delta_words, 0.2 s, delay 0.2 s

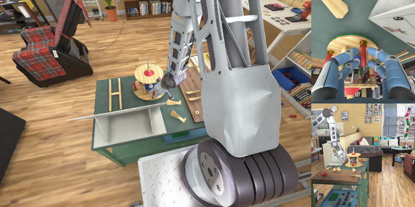R 1 606 506, -34 86 38, -73 0 -68, 21, tips 18 -18 147, 18 18 147, -18 18 146, -18 -19 146. Base. Camera 703, 0 82 57, 100 0 0

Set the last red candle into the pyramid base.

R up 12 near 1 open 1t500500500i500500500m500500500r500500500 B500500500
